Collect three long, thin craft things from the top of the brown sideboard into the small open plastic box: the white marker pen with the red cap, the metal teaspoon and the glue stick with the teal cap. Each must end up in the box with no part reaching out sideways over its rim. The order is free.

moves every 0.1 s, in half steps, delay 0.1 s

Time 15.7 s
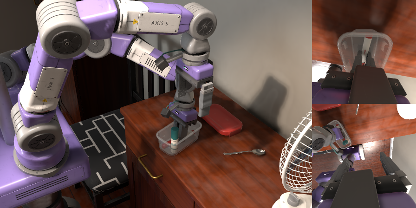C535 R523635438500600500548500413094e452568412 L518699476491599491556498417016e455617500

L500500500
hold
hold
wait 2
R511512505500504500489 L500494500
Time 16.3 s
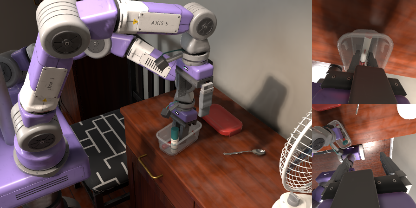C535 R523635438500600500548500413094e452568412 L518699476491599491556498417027e455617500

R527526512501508499460 L500484500
R550548521500514497460 L500464500
R568564527500520497460 L500444500
R580574533501524496500 L501426499
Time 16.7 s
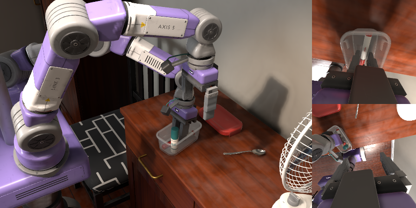C535 R528640440501600500543500410094e458570415 L518695476491599491556498417027e455615500

R585576536503526494500 L500416500
R590576537501526493500 L492416509
R590574537501524493500 L481422523501498499500
R587576537503524494460 L462436544
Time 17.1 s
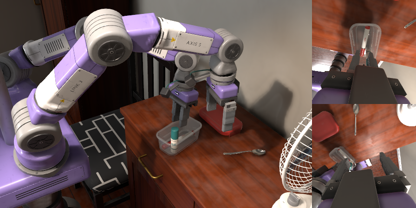C535 R546656447504600500526499403084e475581425 L518678476491599491556497417027e452607501

R583576536503524494460 L444448563503500497500
R577578533503524494473 L433454577
R571578530503522494500 L429454582504500499500
R560576525503518494500 L430460583504500499500
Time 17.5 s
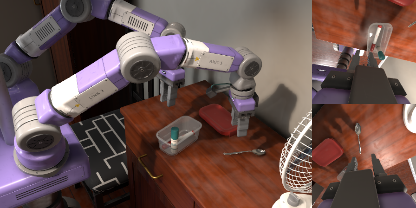C535 R564673455507600501508500400037e489599435 L507666489494599492557497418027e440589511

R546572519501512496500 L433464580504500499500
R528566511501508499500 L436474574504500499500
R514558505501504499500 L443482564503500497500
R506540500 L458490549
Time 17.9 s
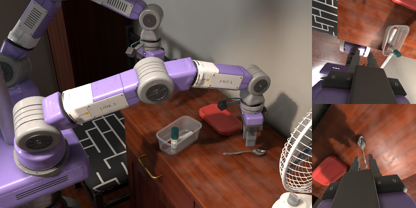C535 R574689459508600501498501400029e497619441 L492658506496600495557498418027e424577521

R503524500 L474496533503500500500
R500512500 L487500516
hold
R501500499
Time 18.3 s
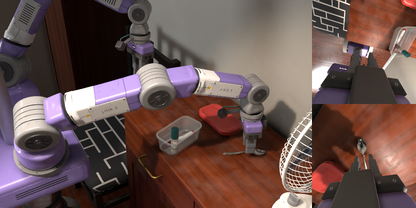C535 R575695459509600501498502400029e498622441 L486657514497600496557499418027e417573524

hold
R500500500
hold
R499506501
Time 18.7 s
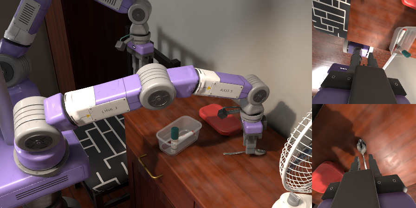C535 R575695459509600502498502400029e498622441 L486657514497600497557499418027e418573524

R500514503500500500497
R501522501
R500524500
R500520500
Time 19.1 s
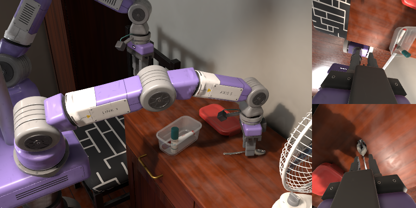C535 R575699459509600501498502400029e498623441 L486657514497600497557499418027e418573524

R500512500
R500506500
hold
hold
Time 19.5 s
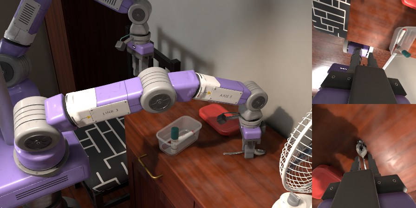C535 R575701459509600502498502400026e499625441 L486657514497600497557499418027e418573524

R500498500500500500474
hold
hold
hold
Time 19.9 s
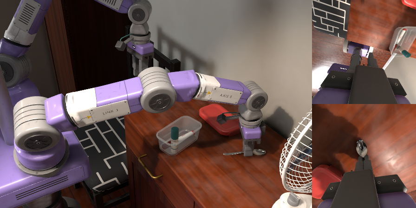C535 R575701459509600502498502400006e498625441 L486657514497600497557499418027e418573524

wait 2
R500492500
R500482500
R496460501500498500500
R489442503500496500500
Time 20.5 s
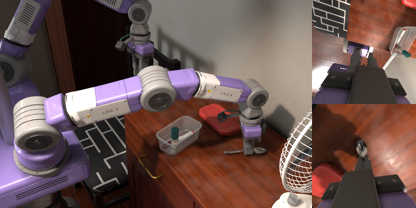C535 R575698459509600502498502400005e498624441 L486657514497600497557499418027e418573524

R470428510500488500500
R445426516500480500500
R423430525500474500500
R406438528500468500500
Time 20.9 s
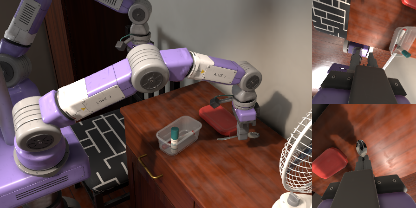C535 R566683462510599503509502400005e493607439 L486657514497600497557499418027e418573524

R397444531500464500500
R394450531500464500500
R396462533499464501500
R399474533499464501500
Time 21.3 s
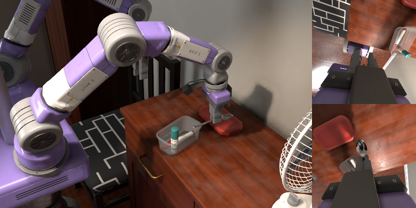C535 R544671469510599505535502406005e479585434 L486657514497600497557499418027e418573524

R407490530500468500500
R417504525500472500500
R438510518500478500500
R462508513500486500500
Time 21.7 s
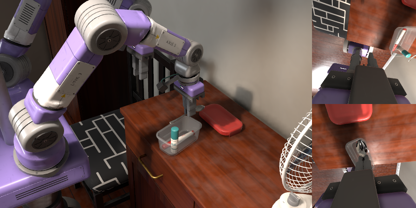C535 R525670475509599507555501417005e469576431 L486657514497600497557499418027e418573524

R482504507501494501500
hold
hold
R500500500
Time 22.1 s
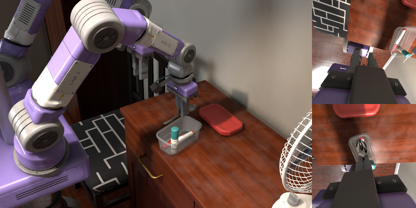C535 R521671476508599508559502419005e467575430 L486657514497600497557499418027e418573524

R500502500
R500510500
R500524500
R500544500
R500560500
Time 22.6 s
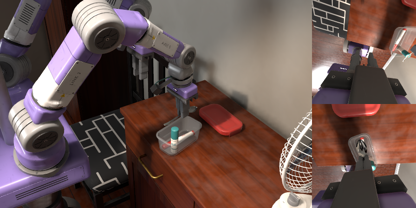C535 R521673476508599508559502419005e468575431 L486657514497600497557499418027e418573524

R500564500
R501558499
R500552497
R499544499
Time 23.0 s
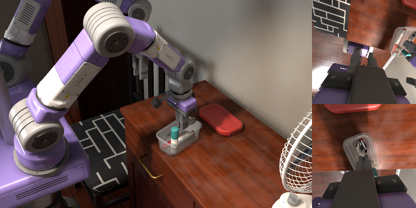C535 R521686476508599508559502419005e473580434 L486657514497600497557499418027e418573524

R500536500
R500528500
R500518500
R499510501500500500511
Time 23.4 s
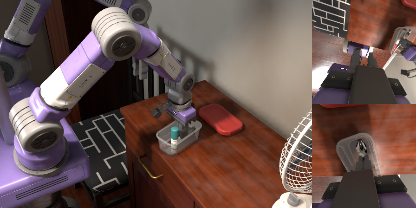C535 R521694476508599508559502419005e476583437 L486657514497600497557499418027e418573524

R500506500
hold
hold
hold
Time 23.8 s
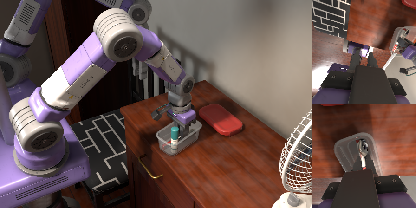C535 R521696476508599508559502419016e477584437 L486657514497600497557499418027e418573524

hold
R499490501
R500478500
R500456500
R500434500
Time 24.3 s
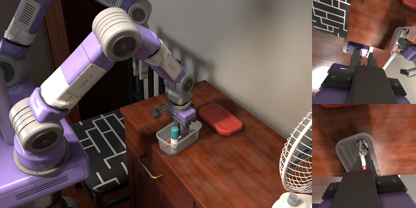C535 R521694476508599508559502419016e476583437 L486657514497600497557499418027e418573524

R494414497
R487406487500500500540
R467412468500500500540
R447424448500500500540
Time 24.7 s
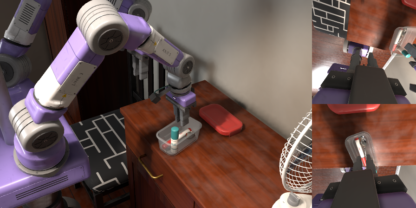C535 R520676475509599508559502419016e468575430 L486657514497600497557499418027e418573524

R434442436500500500540
R433458432499500501540
R447478446499500501528
R464492465
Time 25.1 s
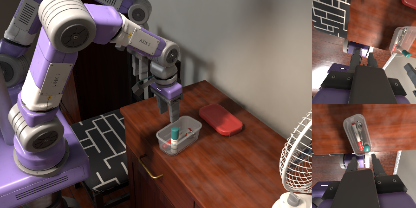C535 R507663462509599508559501419052e452567416 L486657514497600497557499418027e418573524

R483500483 L501500501
hold
hold
hold
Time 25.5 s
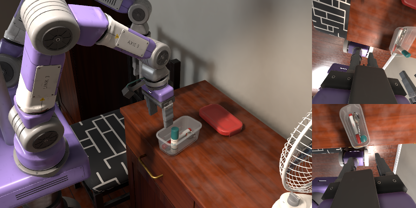C535 R502662458509599508559501419065e447566412 L486657514497600497557499418027e418573524

R500500500
hold
hold
hold
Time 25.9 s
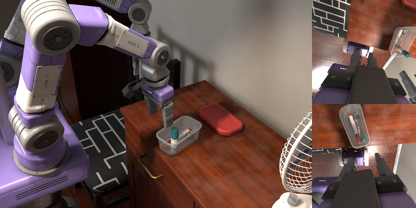C535 R502662458509599508559501419065e447566412 L486657514497600497557499418027e418573524

hold
hold
hold
hold
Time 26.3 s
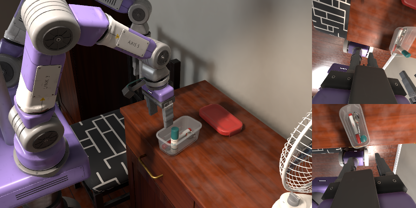C535 R502662458509599508559501419065e447566412 L486657514497600497557499418027e418573524

done
